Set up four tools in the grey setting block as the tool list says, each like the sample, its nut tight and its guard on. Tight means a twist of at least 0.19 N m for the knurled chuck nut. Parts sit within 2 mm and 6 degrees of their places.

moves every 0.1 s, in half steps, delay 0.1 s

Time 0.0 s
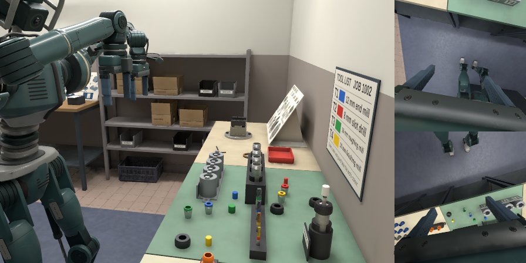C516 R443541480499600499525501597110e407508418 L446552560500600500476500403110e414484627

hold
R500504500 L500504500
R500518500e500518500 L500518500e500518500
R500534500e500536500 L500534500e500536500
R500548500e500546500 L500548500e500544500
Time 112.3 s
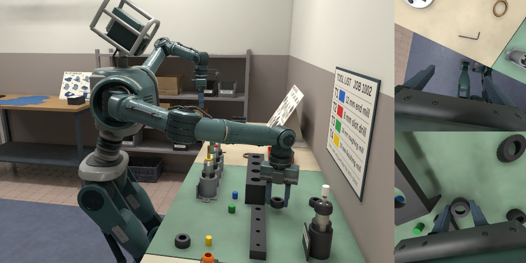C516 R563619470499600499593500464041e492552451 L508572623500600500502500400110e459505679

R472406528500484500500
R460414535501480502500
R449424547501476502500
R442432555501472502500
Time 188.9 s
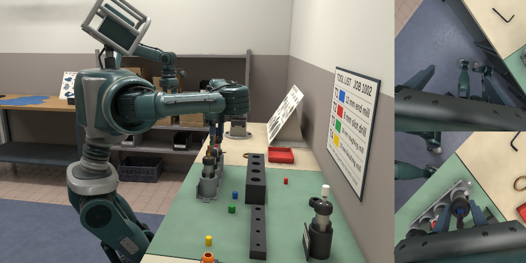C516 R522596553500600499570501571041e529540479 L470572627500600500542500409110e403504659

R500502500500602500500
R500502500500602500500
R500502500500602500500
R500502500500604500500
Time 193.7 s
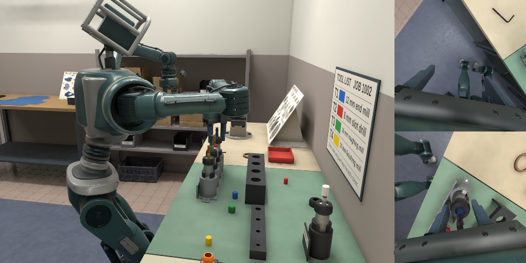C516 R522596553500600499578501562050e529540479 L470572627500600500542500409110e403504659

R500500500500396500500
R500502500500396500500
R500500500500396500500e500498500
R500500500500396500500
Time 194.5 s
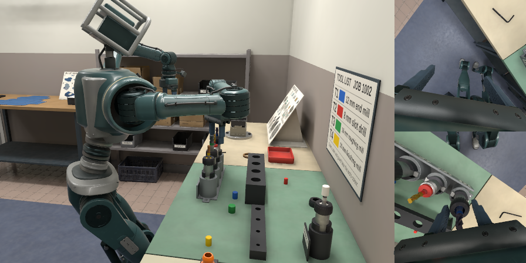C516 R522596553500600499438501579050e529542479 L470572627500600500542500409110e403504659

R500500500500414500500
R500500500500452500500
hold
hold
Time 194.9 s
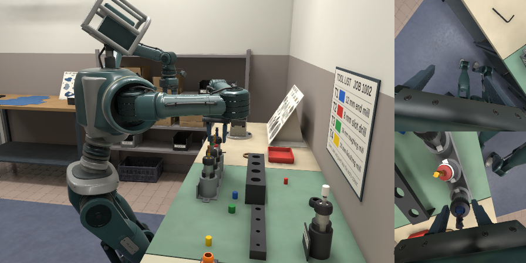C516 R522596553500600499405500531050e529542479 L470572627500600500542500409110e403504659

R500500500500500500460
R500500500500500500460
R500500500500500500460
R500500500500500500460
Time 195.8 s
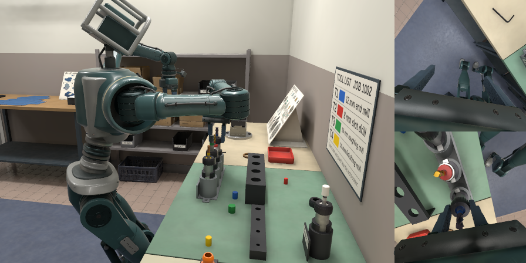C516 R522596553500600499406500535040e529542479 L470572627500600500542500409110e403504659

R500500500500606500500e499492503
R500500500500608500500
R498500501500608500500
R498500501500608500500
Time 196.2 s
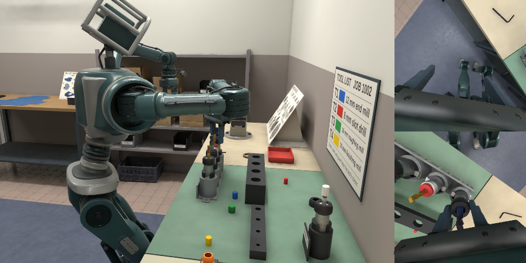C516 R522596553500600499454501589040e529541479 L470572627500600500542500409110e403504659

R498500501500608500500
R498500501500608500500e499492503
R498500501500608500500
R499500503501608502500
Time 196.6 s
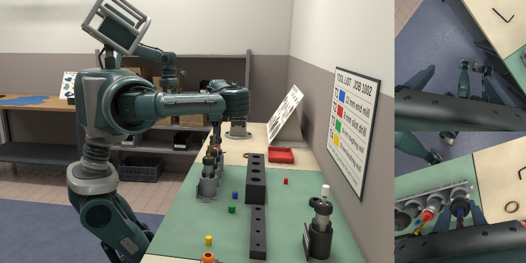C516 R522596553500600499533501594040e529540479 L470572627500600500542500409110e403504659

R499500503501608502500
R499500503500608500500
R499500503500608500500e499490503
R499500503500606500500
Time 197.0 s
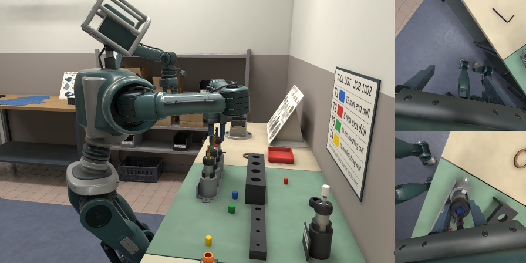C516 R522596553500600499591500541040e529540479 L470572627500600500542500409110e403504659

R499500503502606499500
R499500503502608499500
R501500502500608500500
R501500502500608500500
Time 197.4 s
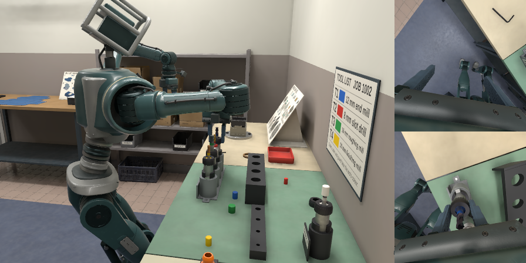C516 R522596553500600499593499463040e529539479 L470572627500600500542500409110e403504659

R501500502500608500500e499490498
R501500502502608499500
R501500502500608500500
R501500502500608500500
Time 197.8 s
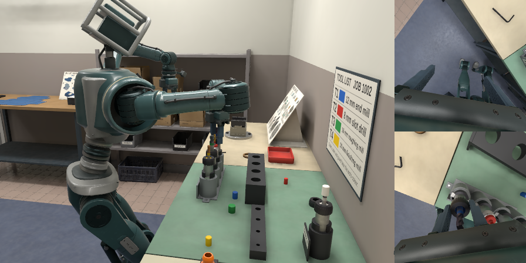C516 R522596553500600499537499407040e529537479 L470572627500600500542500409110e403504659

R501500502500608500500
R501500502500608500500e499490498
R501500502500608500500
R500500500500592500500
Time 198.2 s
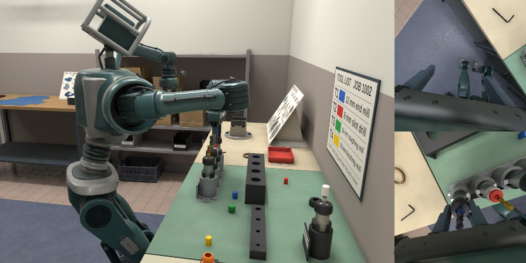C516 R522596553500600499458499409040e529536479 L470572627500600500542500409110e403504659

R500500500500550500500
hold
R500500500500502500500
hold
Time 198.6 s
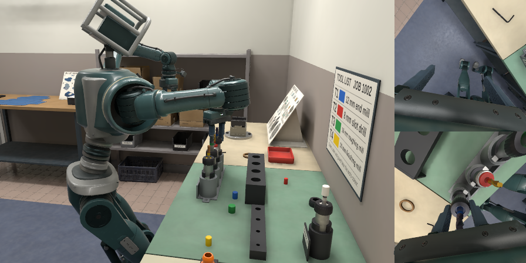C516 R522596553500600499425499434040e528535479 L470572627500600500542500409110e403504659

hold
R500500500500500500514
R500500500500500500510
hold
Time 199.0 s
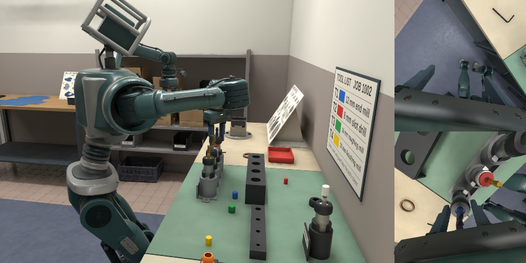C516 R522596553500600499424500435050e528535479 L470572627500600500542500409110e403504659

hold
R500500500500482500500
R500500500500442500500
R500500500500408500500
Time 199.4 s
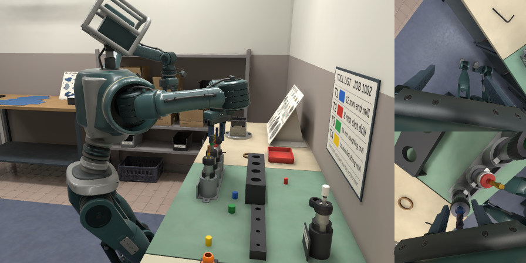C516 R522596553500600499432499427050e528535479 L470572627500600500542500409110e403504659

R500500500500394500500e500500500
R500500500500392500500
R500500500500392500500
R500500500500392500500
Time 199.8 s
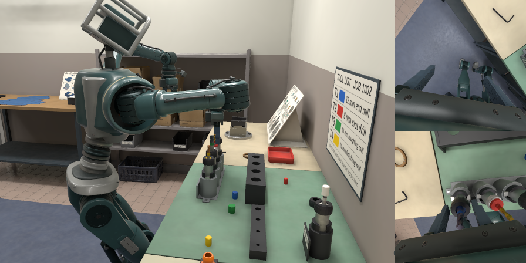C516 R522596553500600499504499400050e529536479 L470572627500600500542500409110e403504659

R500500500500392500500
R500500500500392500500
R500500500500392500500e500502500
R500500500500394500500
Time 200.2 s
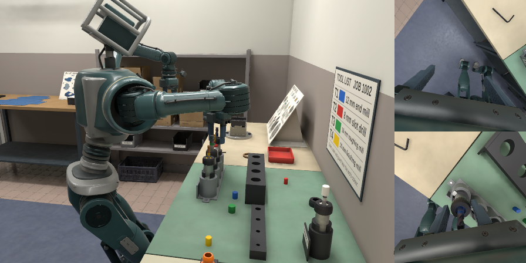C516 R522596553500600499575499434050e529538479 L470572627500600500542500409110e403504659

R500500500500394500500
R500500500500392500500
R500500500500392500500
R500500500500392500500e500500500
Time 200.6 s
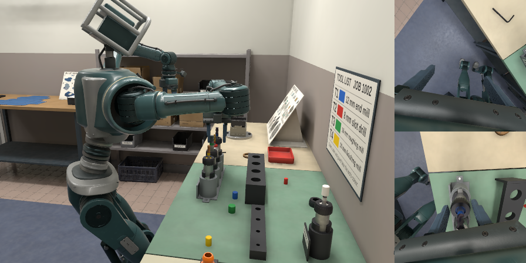C516 R522596553500600499600500509050e529539479 L470572627500600500542500409110e403504659

R500500500500392500500
R500500500500392500500
R500500500500392500500
R500500500500392500500
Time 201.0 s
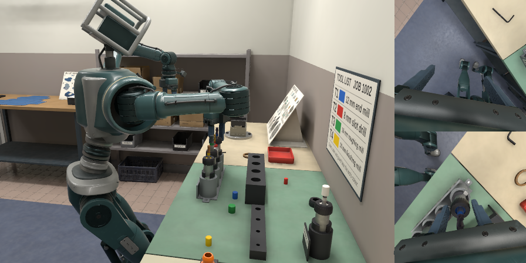C516 R522596553500600499562500578050e529540479 L470572627500600500542500409110e403504659

R500500500500394500500e500500500
R500500500500394500500
R500500500500392500500
R502502499500392500500
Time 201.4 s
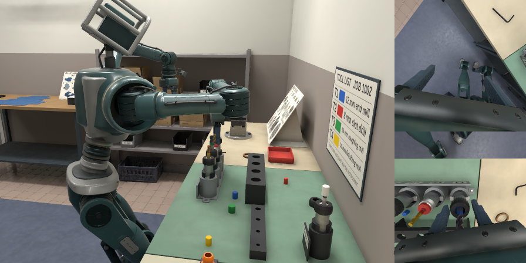C516 R522596553500600499487501599050e529541479 L470572627500600500542500409110e403504659

R502500499500392500500
R500500500500392500500e499496503
R498500501500392500500
R500500500500410500500
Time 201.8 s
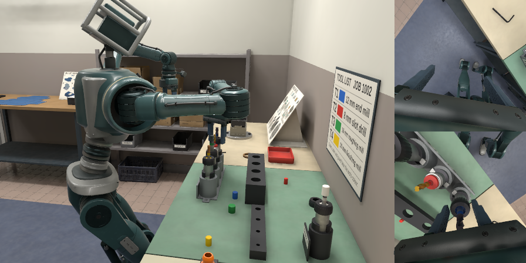C516 R522597553500600500419500559050e529542478 L470572627500600500542500409110e403504659

R500500500500450500500
hold
hold
R500500500500502500460
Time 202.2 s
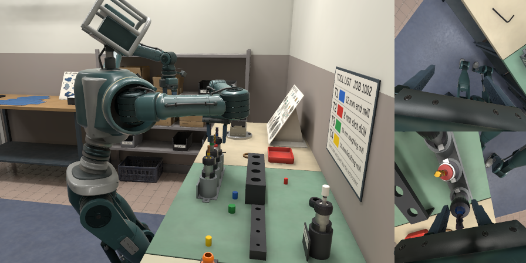C516 R522596553500600500405500530050e529542479 L470572627500600500542500409110e403504659

R500500500500500500460
R500500500500500500460
R500500500500500500490
R500500500500518500490
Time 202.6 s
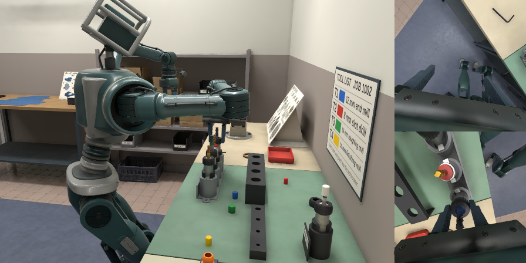C516 R522596553500600500405500530040e529542479 L470572627500600500542500409110e403504659

R500500500500558500490
R500500500500592500500
R500500500500606500500
R500500500500608500500e499490503
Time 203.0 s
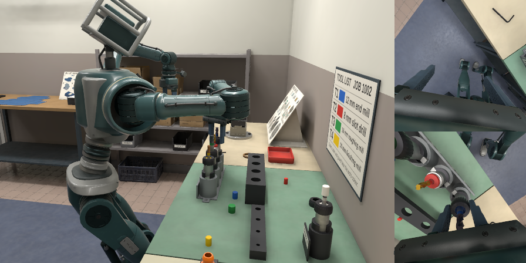C516 R522596553500600500430500571040e529542479 L470572627500600500542500409110e403504659

R500500500500608500500
R498500501500608500500
R498500501500608500500
R498500501500608500500
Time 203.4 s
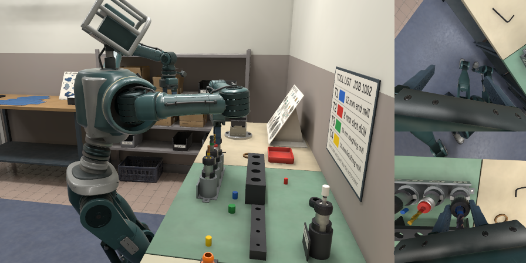C516 R522597553500600499504501600040e529541479 L470572627500600500542500409110e403504659

R498500501501608502500
R498500501501608502500e499490498
R501500502501608502500
R501500502500608500500
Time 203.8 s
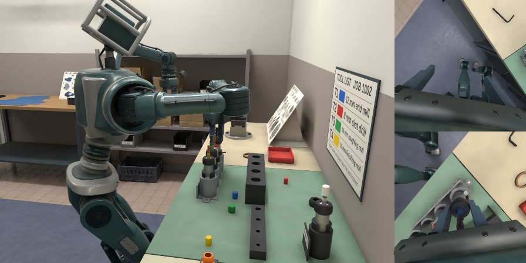C516 R522597553500600499575500566040e529540479 L470572627500600500542500409110e403504659

R501500502500608500500
R500500500500608500500
R500500500500608500500
R500500500500608500500
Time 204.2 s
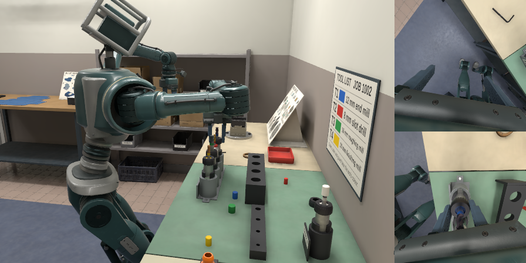C516 R522597553500600499600500492040e529539479 L470572627500600500542500409110e403504659

R499500503500608500500e500492500
R499500503500608500500
R501500502500608500500
R500500500500608500500
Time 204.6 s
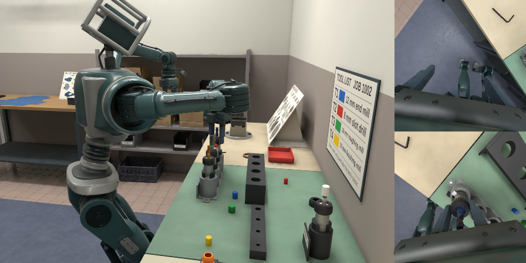C516 R522597553500600499563499422040e529538479 L470572627500600500542500409110e403504659

R500500500500608500500e499490498
R501500502500608500500
R499500503500606500500
R499500503500608500500
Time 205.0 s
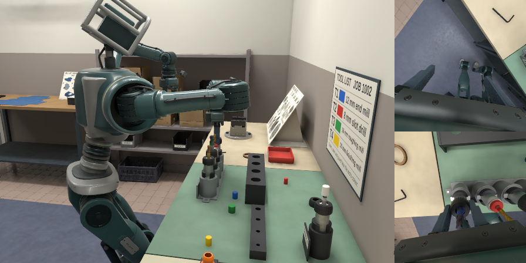C516 R522597553500600499487499401040e529537479 L470572627500600500542500409110e403504659

R498500501500608500500
R500500500500590500500
R500500500501550502500
Re498492501
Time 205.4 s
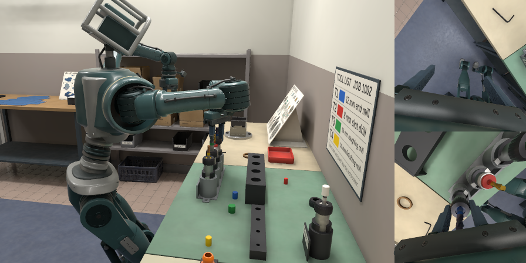C516 R522597553500600499426499433040e529536479 L470572627500600500542500409110e403504659

hold
hold
R499500503500500500515
R499500503500500500510
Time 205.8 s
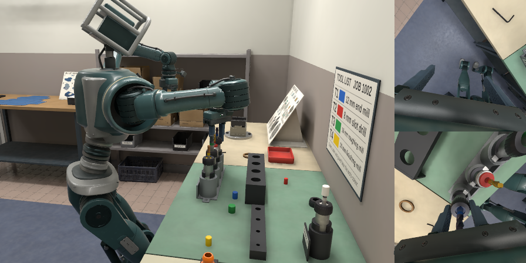C516 R522597553500600499424499435041e528535479 L470572627500600500542500409110e403504659

R500500500
hold
R500500500500484500500
R500500500500444500500
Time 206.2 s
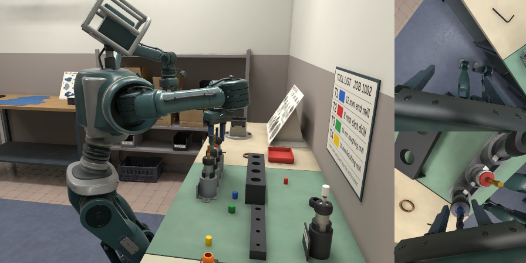C516 R522597553500600499424499435050e528535479 L470572627500600500542500409110e403504659

R500500500500410500500
R500500500500398500500
R500500500500396500500
R500500500502396499500
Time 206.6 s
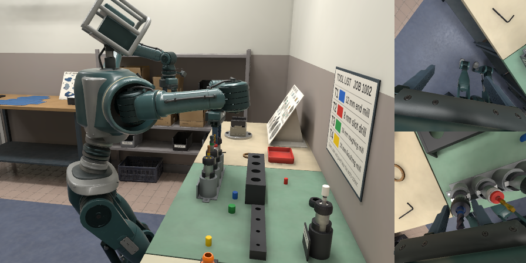C516 R522597553500600499481499402050e529537479 L470572627500600500542500409110e403504659

R502500499502396499500e499498498
R500500500500396500500
R500500500500398500500
R500500500500398500500
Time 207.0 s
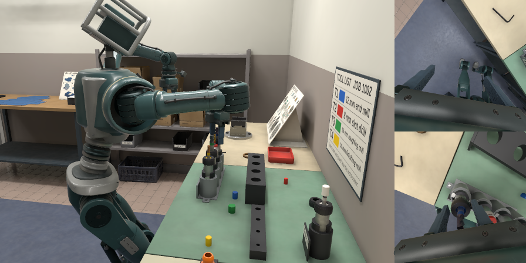C516 R522597553500600499556499417050e529537479 L470572627500600500542500409110e403504659

R500500500500396500500
R500500500500396500500
R500500500500396500500
R500500500500396500500e500498500
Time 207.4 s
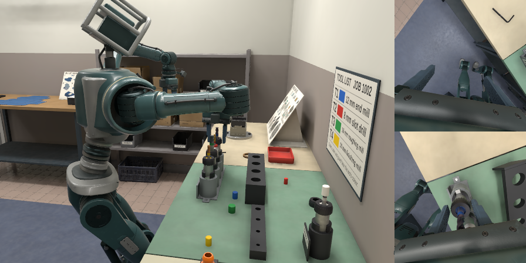C516 R522597553500600499598500480050e529539479 L470572627500600500542500409110e403504659

R500500500500396500500
R500500500500398500500
R500502500500398500500
R500500500502396499500
